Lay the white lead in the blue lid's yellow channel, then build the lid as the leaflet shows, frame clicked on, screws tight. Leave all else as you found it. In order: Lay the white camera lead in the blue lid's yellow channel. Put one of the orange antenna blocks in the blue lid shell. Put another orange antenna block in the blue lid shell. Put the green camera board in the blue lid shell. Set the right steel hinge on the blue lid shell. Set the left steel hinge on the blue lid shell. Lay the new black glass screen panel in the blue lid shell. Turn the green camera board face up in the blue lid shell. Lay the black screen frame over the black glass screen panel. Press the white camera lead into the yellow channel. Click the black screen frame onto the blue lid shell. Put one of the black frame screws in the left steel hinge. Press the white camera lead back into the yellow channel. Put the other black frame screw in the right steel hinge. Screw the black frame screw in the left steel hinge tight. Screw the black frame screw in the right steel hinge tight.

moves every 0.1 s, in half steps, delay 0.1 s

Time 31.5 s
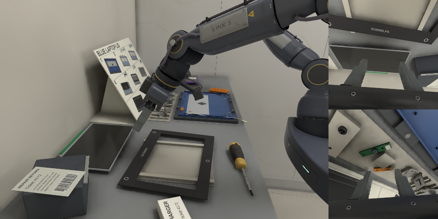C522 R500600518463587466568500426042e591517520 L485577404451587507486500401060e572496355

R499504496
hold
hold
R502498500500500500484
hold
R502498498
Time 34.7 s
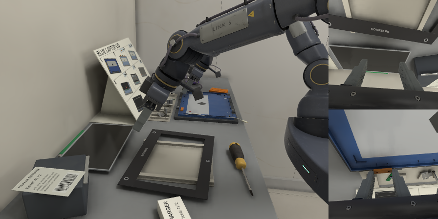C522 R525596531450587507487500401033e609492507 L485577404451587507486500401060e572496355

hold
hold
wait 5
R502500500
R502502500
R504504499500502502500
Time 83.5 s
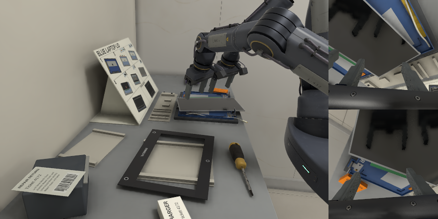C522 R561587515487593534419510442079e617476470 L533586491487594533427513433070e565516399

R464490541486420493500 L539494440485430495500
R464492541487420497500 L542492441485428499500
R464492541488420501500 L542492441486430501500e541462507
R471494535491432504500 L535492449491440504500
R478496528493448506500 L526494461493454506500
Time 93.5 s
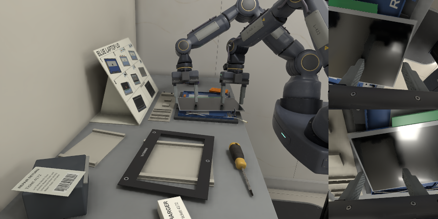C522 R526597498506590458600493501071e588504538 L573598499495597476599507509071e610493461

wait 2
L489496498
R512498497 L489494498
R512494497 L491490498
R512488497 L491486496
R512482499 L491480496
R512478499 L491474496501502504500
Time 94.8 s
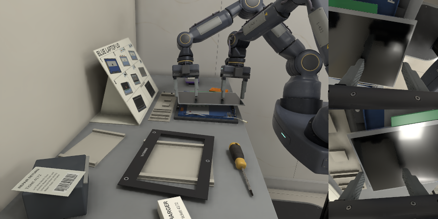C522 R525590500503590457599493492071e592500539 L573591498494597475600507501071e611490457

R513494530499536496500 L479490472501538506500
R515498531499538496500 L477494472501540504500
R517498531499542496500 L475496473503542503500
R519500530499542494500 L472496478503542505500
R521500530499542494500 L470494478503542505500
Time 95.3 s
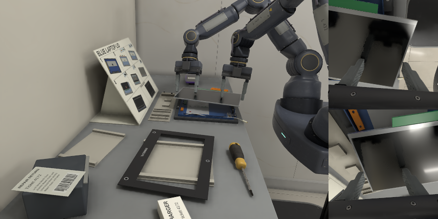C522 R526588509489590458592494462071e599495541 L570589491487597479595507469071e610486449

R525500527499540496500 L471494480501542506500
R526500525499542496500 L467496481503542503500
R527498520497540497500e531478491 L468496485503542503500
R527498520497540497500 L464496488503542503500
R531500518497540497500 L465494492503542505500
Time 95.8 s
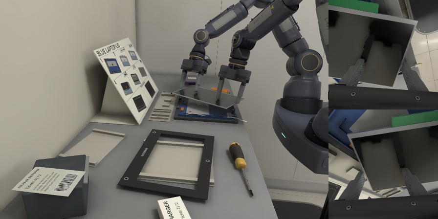C522 R529588518475590465571493430071e608489541 L564590485480597486577507437071e607483441

R531500518497542497500 L464494494505542503500
R532498513497540497500 L462494496505542503500
R534498513497542497500 L460494497505542503500
R535498508497542497500 L463494500505542503500
R534498506498542498500 L462494505505544503500
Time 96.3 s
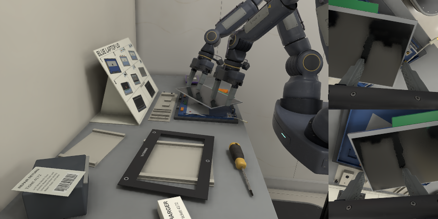C522 R535588525464590477542493409071e616484539 L556589482476597494550507413071e602483434

R534498505498540498500 L463494507505542503500
R533500503496540499500 L461496511505542503500
R533500501496538499500 L464496512505542503500
R533500499498538498500 L466498514505540503500
R527504494498532498500 L473500515504534501500
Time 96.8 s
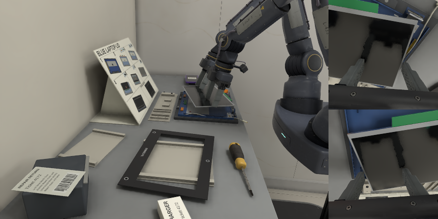C522 R543589529458590491506493400071e623480533 L546590481475597503515507401071e595484428

R523508493498526498500 L479506515504528501500
R517514492498520500500 L485512516504520501500
R510518491498514500500 L489516515504514501500
R506522490 L497518513504508501500
R504520491 L501516512506504501500
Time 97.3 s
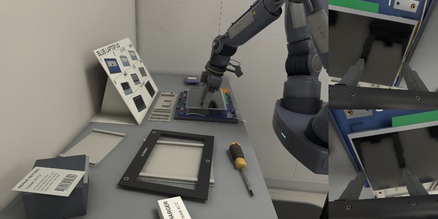C522 R548592530457590501484493402071e623478525 L541593483477597508493507400071e589488427

R502516489 L505514511
R502510489 L504510509
R500506490 L502504510
hold
L502496510
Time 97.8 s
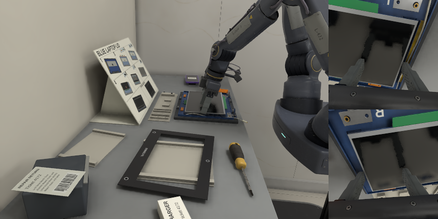C522 R548596530457590501483493402071e619479525 L540597483477597509492508401071e587489428

hold
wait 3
R500496490498500498500 L505496511504500499500
R500498492497498497500 L507496511503500497500
R500498492497498495500 L507496511503500495500
R500498492497498495500 L505496511503500495500
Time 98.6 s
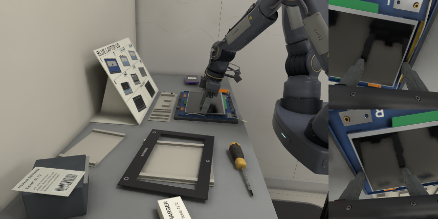C522 R548596530459591501483493402071e619480525 L541597483478597509492507401071e587489428

R500498490497498495500 L503498512503498493500
R500500490495498495500 L502498510503500493500
R500500490 L502498510503500495500
R500500490497500497500
R500498490 L505498511504500499500
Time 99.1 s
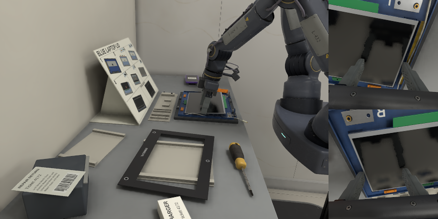C522 R548597531463593499483493402071e617480526 L541598483482598508493507400071e585491428

hold
hold
hold
L502494510506500499500
hold
R497498488496498499500 L502496510503500497500
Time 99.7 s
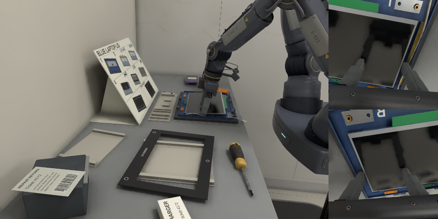C522 R548597531464593500483493402071e617480525 L541598483483598508493507400071e585491428

R496498491497498497500 L502496510503500495500
R496498491497500497500 L500496510
R497498488497500497500 L498496511
R496498491 L500496510504500499500
R496496491496498499500 L500496510503500497500
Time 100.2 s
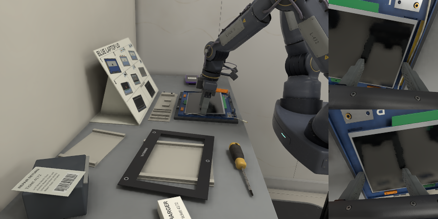C522 R548597531467594499483493402071e616481525 L540598483486599508493507400071e583492427

L500496510e488508492
R498496490
R496498491498500500500
L500494510
hold
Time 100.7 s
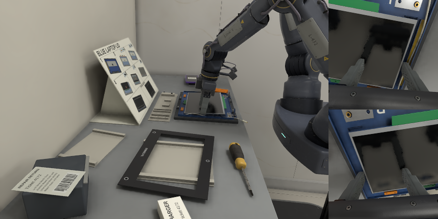C522 R547598531468595499483493402071e615481525 L540598483488599507494506400071e582493427

hold
R498496490
L500496508
R499496494 L499496506
R497496497 L499496504
R498496498 L498496500
R498496500 L500494498
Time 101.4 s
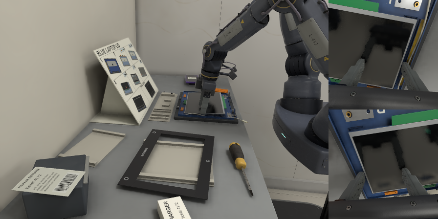C522 R547598531468595498483493402070e615481525 L540598483488599508494507400070e582493426

R500494502 L501492496
R503490503 L501486494
R503478503498500500500 L500474498500500502500
R500466502496498499500 L495464507501500506489
R495456503485492499500 L490462527499502515500
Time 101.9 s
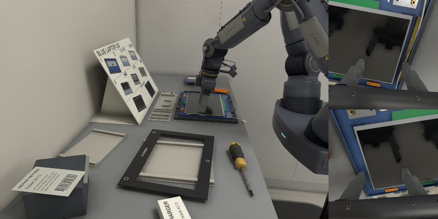C522 R547595532468595497483491402070e617481527 L539594483487599509493508401070e583492424

R489452507475484500489e521504548 L480470546499502523500
R482452512459476501500e506514560 L471482568497504533500
R476454510447468502500 L463494578497504542500
R470454513436464509500 L465504580498504544500
R468454513433462513500 L471510570497504542500
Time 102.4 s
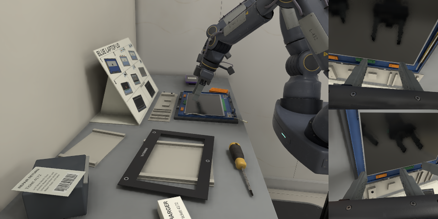C522 R542583534471588461502460408059e620482539 L532589498462592508489504401059e588491436

R469452515432464518500 L479512550497502533500
R471450515433468520500 L487510532499502523500
R475454516437474521500 L492506512501502512500
R478460513445478519500
R486470509460484513500 L502498498500500502500
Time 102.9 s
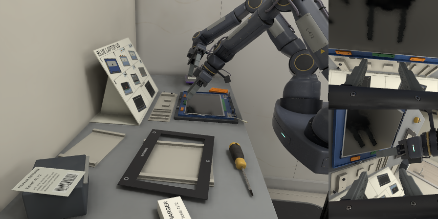C522 R535571539478546414534421449059e607499557 L528592508443582508486500401059e596494453

R493482504475492508500
R498492498487496505500
hold
R502500498500500500500
R502498498
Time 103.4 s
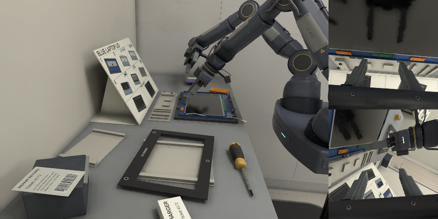C522 R533568541481530407541416464059e602508563 L528592508443582508486500401059e597494454

hold
hold
L500504498
L496508499
L491516498
L487520499500502500500
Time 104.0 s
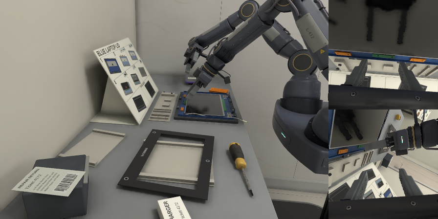C522 R533568541481530407541416464059e602508563 L527593508443582508486500401059e596495454

L488520501
L490516500
L494512499
L496508499
L498504498
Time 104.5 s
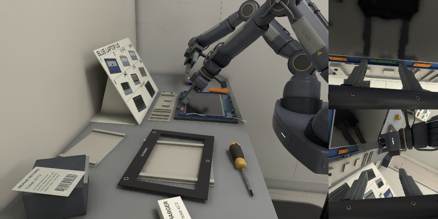C522 R533568541481531407541416464059e602508563 L524598508443582508486500401059e594498456

hold
L502498498
L502498498500500500484
hold
hold
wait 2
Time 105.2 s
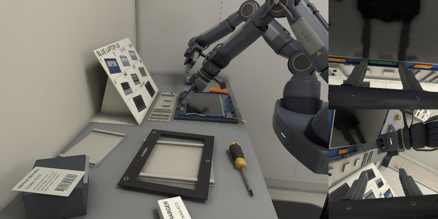C522 R533568541481531407541416464059e602508563 L524599508443582508486500401053e593498457

hold
hold
L502498498500500500492
hold
hold
L502498500
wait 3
L502498498
L502496498
L502490498
L502486498
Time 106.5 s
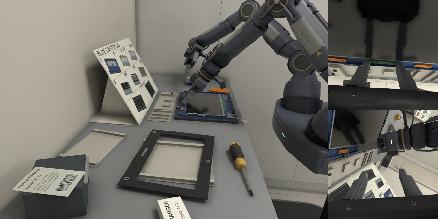C522 R533568541481531407541416464059e602508563 L524598508443582508486500401049e593498457

L502480498506496499500
L503474497513492495500
L505472497526484490500
L507472494537478483500
L508478492550468476500
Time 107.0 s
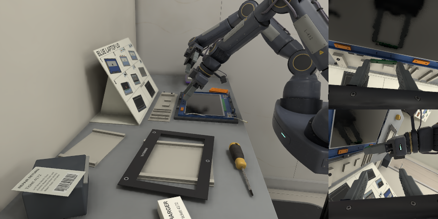C522 R533568541481530407541416464059e602508563 L524593508447583515494513401049e593495452

L509480494561460470500
L511482493565456462500
L511482493566456456500
R503498493 L511482493563458453500
R501498487498498500500 L511480493562458447500
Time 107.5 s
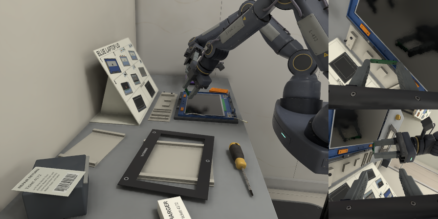C522 R533568540481531407541416464059e602508563 L526588507463582543538556426049e586491434

R501498479496498501500 L510478491559458443500
R500498471494496501500 L510478491556460440500
R501496461492494502500 L512478491555462436500e441564388
R499498453490494502500 L512478491553466435500e446576391
R500498449488494503500 L510476491550468431500e452584400
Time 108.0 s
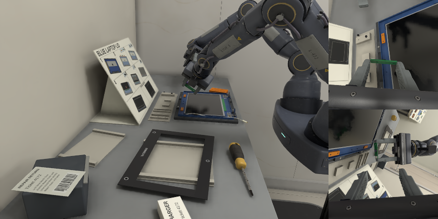C522 R532568534484526405543415470059e601508562 L529583505482568571586546478049e572501406

R500498449488492503500 L510476491547470428500e461588410
R500496449488492503500 L510474490544474424500
R500498449488494503500 L510476490542480425500
R501496451486494503500e481510490 L510474490540484423500
R500498449486494503500 L509474488539486419500
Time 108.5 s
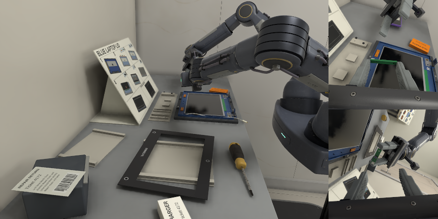C522 R532567521489515402546413481059e598510561 L531577503500541591598484508049e563521385

R499498451488494503500 L509474488537490420500
R499498451490496502500 L509474488533494421500
R500498455492496502500 L509478488529500430500e492564481
R500498457 L508480490523502441500e493554487
R500500465498498500500 L505486493517502457500
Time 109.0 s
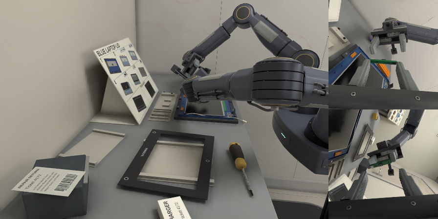C522 R531567509493506400549413492059e594512559 L533571500512509599565424499049e560540376

R502498471 L505488495512502471500
R502500483498500500500 L503496497505502487500
R502498489
L502500502500500500500
R502498498
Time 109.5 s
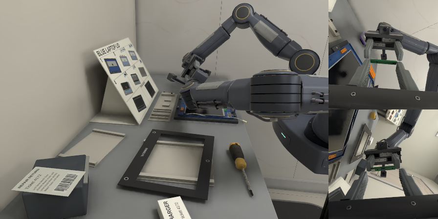C522 R531567503494504400549413493059e593512557 L533569499514500599550413493049e560545375

L504498499
hold
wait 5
L502498502
hold
hold
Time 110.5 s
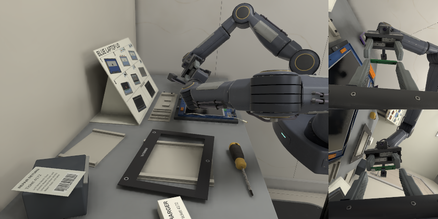C522 R531567503494505400549413493059e593512557 L533569499514500599549413493049e560545374

hold
R501498496502498502500
R502498491
R501498487502496502500
R503498485
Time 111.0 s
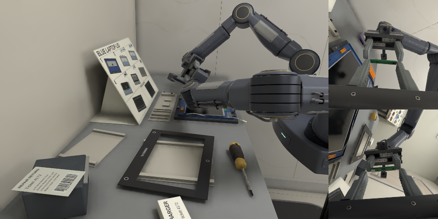C522 R531567502495506400549413492059e593512557 L533569499514500599549413493049e559545375

R501498487502498500500
R502498491
R501498496
hold
R502498500500500500484
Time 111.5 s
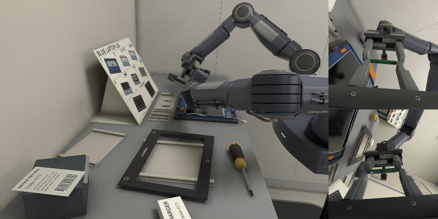C522 R531567500496507400549413492059e592511556 L533569499514500599549413493049e559545375

hold
hold
R502500500
hold
hold
R502498500500500502493
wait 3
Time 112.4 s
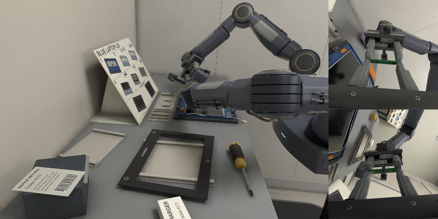C522 R531567500496507400550414492049e592511556 L533569499514500599550414493049e559545375

hold
hold
L502500500500500500513
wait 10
L502498498
L500498492
L500498482
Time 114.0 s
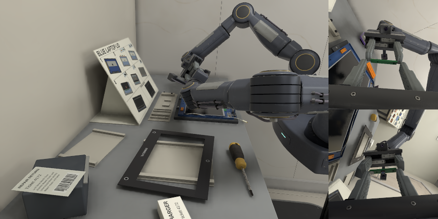C522 R531567500496507400550414492049e592511556 L533569499514500599550414493062e559545375

R502502500504502499500 L499500469496500509500
R500510500514504497500 L499502453491498525500
R495520503529508493500 L501504440483498549500
R492532508545514492500 L503508434474500574500
R489542513559520490500 L504510429464506594500e552420467
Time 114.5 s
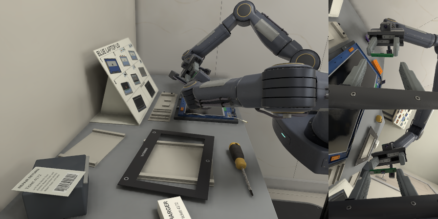C522 R530570500493517402547414482049e593508554 L533570490512508599564423499062e564539368

R486548518570528490500 L506512427459512606500
R484550520572534492500 L506512427453520609500
R485550522570538494500 L506512427449528608500
R485548522569540498500 L503512425446534603500
R485542522570544502500e523452404 L503510423442540597500e568418509
